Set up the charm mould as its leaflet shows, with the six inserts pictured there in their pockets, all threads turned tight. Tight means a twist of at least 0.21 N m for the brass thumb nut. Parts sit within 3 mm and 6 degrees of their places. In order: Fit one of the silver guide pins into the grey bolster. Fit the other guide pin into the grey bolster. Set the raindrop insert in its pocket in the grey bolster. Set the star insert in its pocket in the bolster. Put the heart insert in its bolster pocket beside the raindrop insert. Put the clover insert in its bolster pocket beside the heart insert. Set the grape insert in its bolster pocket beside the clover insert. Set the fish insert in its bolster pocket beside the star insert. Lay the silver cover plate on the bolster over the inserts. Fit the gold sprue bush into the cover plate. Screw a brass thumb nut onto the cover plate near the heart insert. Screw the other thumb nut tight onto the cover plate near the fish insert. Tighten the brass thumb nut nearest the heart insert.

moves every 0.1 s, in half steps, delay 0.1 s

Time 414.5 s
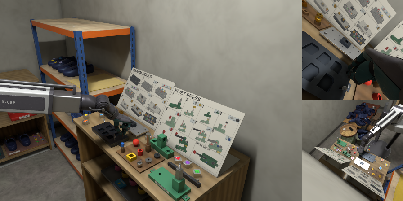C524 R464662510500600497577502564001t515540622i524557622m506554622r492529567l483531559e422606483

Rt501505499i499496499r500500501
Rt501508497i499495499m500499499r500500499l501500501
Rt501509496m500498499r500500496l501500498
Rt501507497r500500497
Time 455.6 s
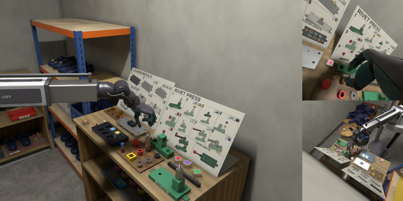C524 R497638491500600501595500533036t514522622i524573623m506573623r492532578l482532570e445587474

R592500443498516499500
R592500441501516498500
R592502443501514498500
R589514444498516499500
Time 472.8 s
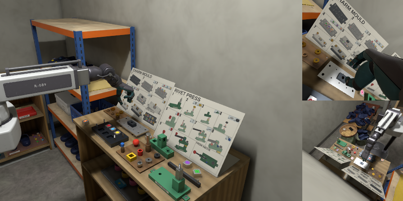C524 R464631545501600501577499564036t515522622i524573623m507573623r492531578l482532570e424581509

hold
hold
R522502478500502500500t500497500i500502500m500503500
R542500453500504500500i500503500
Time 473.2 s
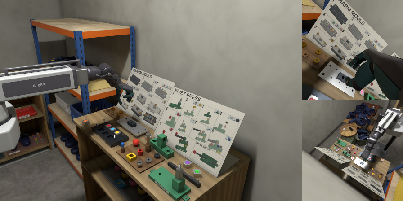C524 R466631543501600501578499563037t515521622i524574623m507574623r492531578l482532570e425581508

R556500437500508500500t500497500m500503500
R566500425500512500500
R570500420500512500500
R570500418500512500500
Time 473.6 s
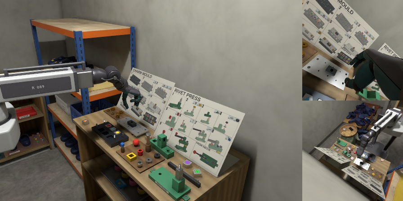C524 R477631530501600501581499558042t515519622i524576623m507577623r492531578l482532570e433581500

R572500419498512499500
R571500421498512499500
R570500420500512500500
R570502418498512499500
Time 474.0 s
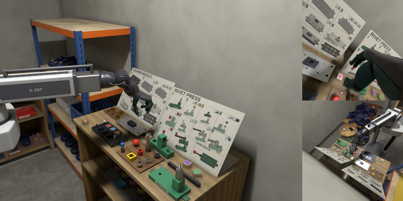C524 R493630512501600501586499551043t515519622i524576623m507577623r492531578l482532570e445581487

R570502420498514499500
R570500420498514499500
R572500421498512499500
R572500421500512500500
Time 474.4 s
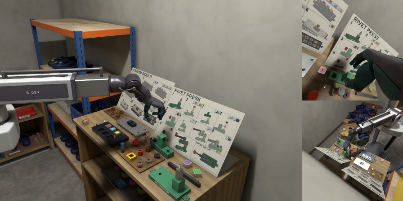C524 R508630493500600501591499542043t515519622i524576623m507577623r492531578l482532570e458581475

R570500420500512500500
R570500420498512499500
R572502421498512499500
R571502421498512499500
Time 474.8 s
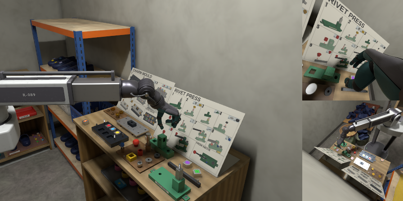C524 R524630475500600501594500534043t515519622i524576623m507577623r492531578l482532570e472581462

R570500420498512499500
R569500422498514499500
R568508424498514499500
R566522425498512499500
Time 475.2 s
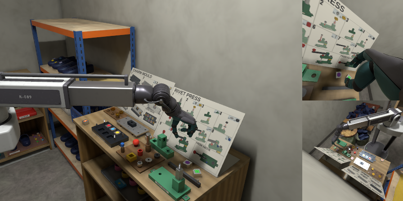C524 R539631457500600501597500524043t515519622i524576623m507577623r492531578l482532570e486581449

R556548437499512497500
R542572453501512498500
R524590474500512500500
R509596492498510499500
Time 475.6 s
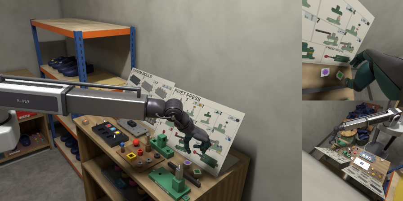C524 R550643444500600501599500516043t515519622i524576623m507577623r492531578l482532570e497590438

R502582501498508499500
R499562502
R499534504
hold
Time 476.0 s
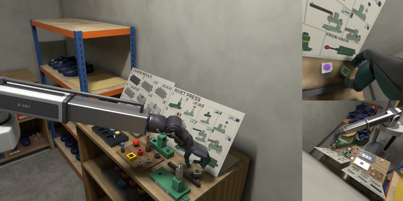C524 R551659444499600500599501511043t515519622i524576623m507577623r492531578l482532570e499605439

R499500502
hold
hold
R508516507
R513534511500502500500
